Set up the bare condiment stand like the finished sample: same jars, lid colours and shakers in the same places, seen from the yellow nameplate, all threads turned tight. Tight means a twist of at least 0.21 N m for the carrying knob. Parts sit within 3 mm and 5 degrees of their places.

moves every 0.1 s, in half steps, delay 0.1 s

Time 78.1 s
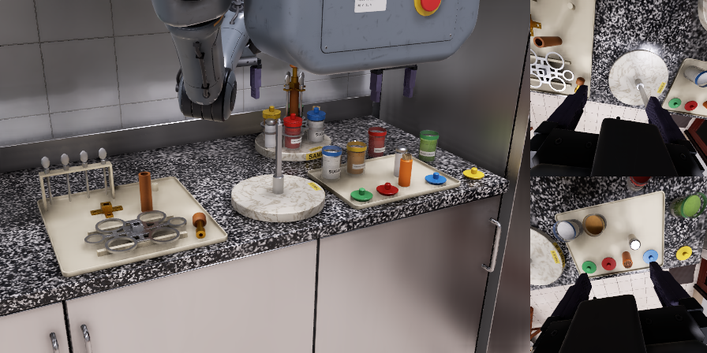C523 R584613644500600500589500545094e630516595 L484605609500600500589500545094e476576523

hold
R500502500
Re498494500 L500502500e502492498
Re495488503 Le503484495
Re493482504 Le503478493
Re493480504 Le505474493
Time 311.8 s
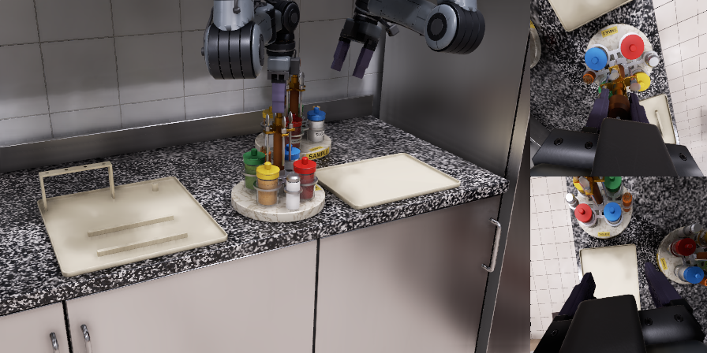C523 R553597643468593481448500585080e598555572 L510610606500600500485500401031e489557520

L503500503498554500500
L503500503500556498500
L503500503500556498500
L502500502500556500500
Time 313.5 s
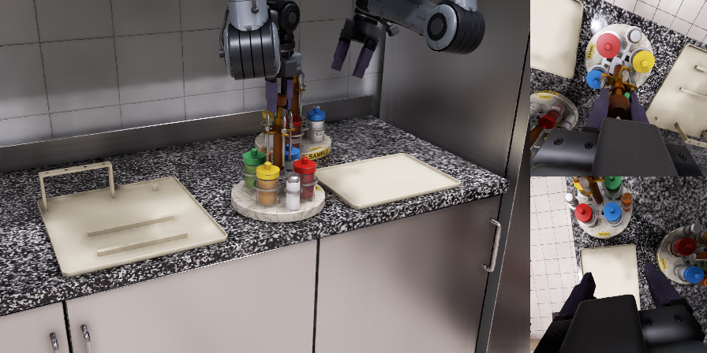C523 R553596643468593481448500585080e598555572 L510610606500600500417500445031e497557522

L500500500500514500500
hold
hold
L500500500500506500510
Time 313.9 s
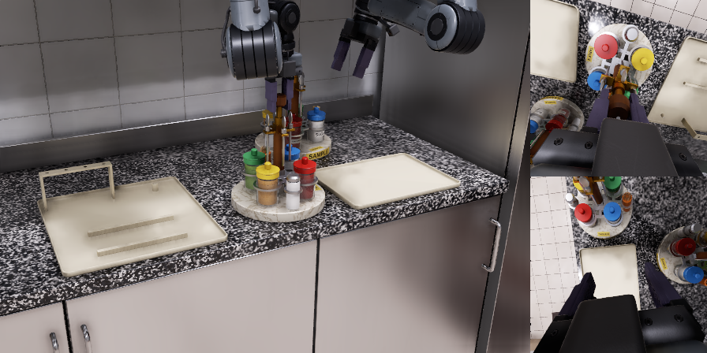C523 R553596643468593481448500585080e598555572 L510610606500600500413500451031e497557522

hold
hold
hold
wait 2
L500490500500500500500
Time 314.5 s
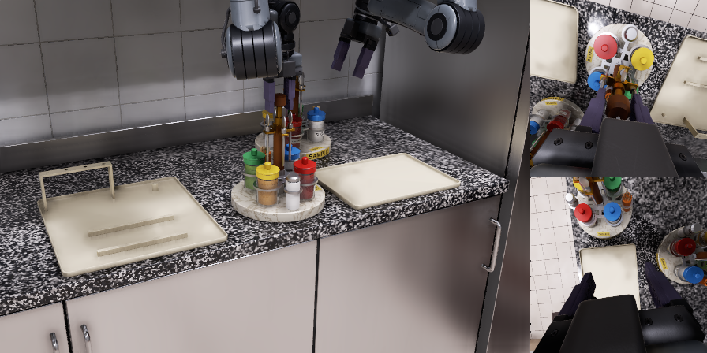C523 R553596643468593481448500585080e598555572 L510610606500600500412500452041e498557522

L500474500500494500500
L502450500500494500500
L502424500
L511428475
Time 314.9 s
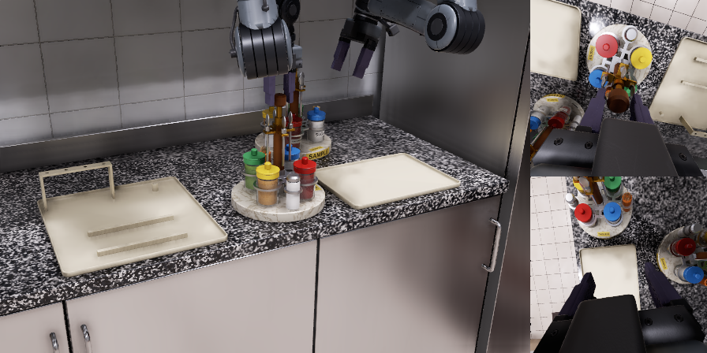C523 R553596643468593481448500585080e598555572 L510603606500600500413500450041e503555521

L526462433
L517494404
L489512398
L460520402500500500519
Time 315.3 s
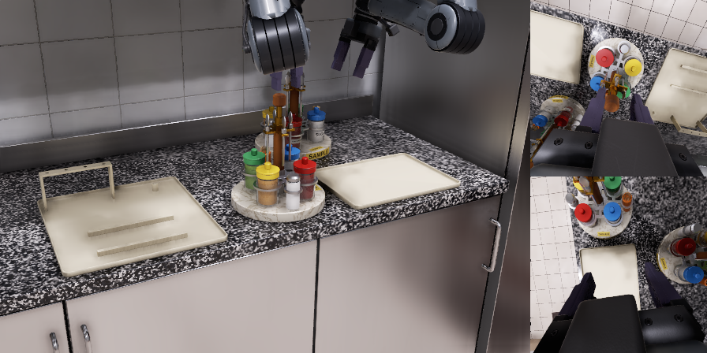C523 R553596643468593481448500585080e598556572 L514594593500600500413500450041e506550509

L437520410
L429520422e474438422
L436524432e478444437
L454530451e454462461
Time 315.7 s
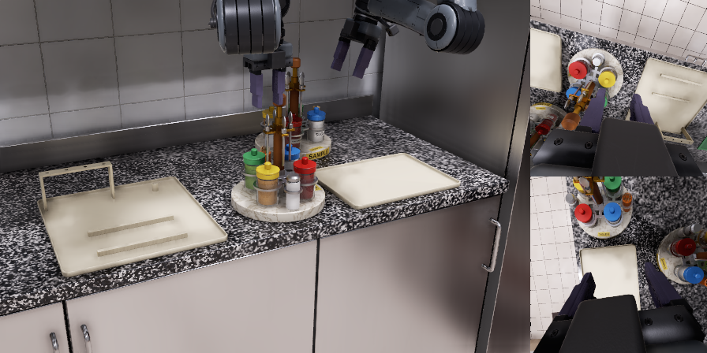C523 R553596643468593481448500585080e598555572 L501598573500600500413500450041e496537489

L474532475500500500500e429488487
L490524494e437500502
L498512498
hold
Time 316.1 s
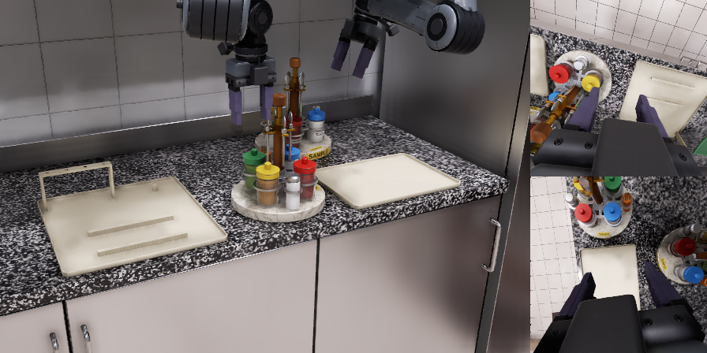C523 R553596644468593481448500585080e598555572 L495604567500600500413500450060e483533484

hold
hold
hold
hold
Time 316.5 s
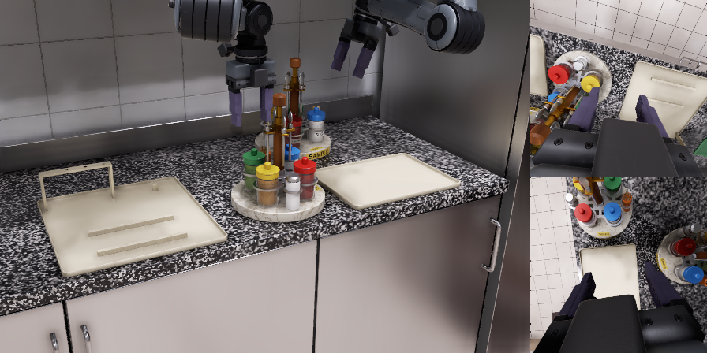C523 R553596643468593481448500585080e598555572 L495605566500600500413500450060e482533484

hold
hold
hold
hold
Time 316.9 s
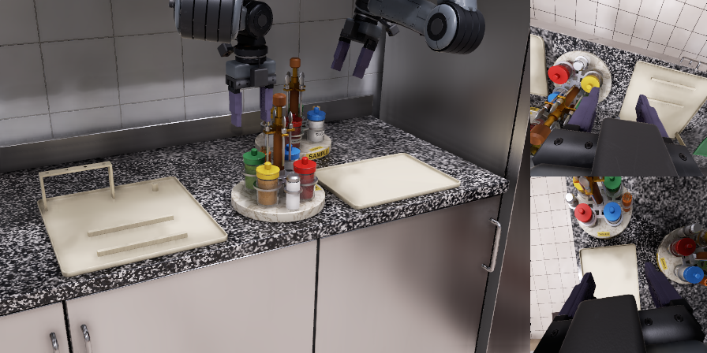C523 R553596643468593481448500585080e598555572 L495605566500600500413500450060e482533484

hold
hold
hold
hold
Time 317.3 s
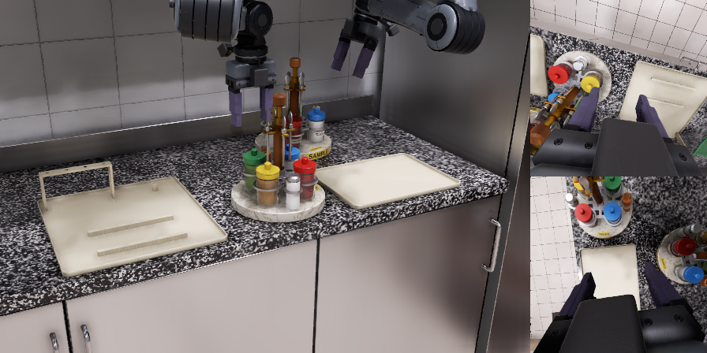C523 R553596643468593481448500585080e598555572 L495605566500600500413500450060e482533484

done
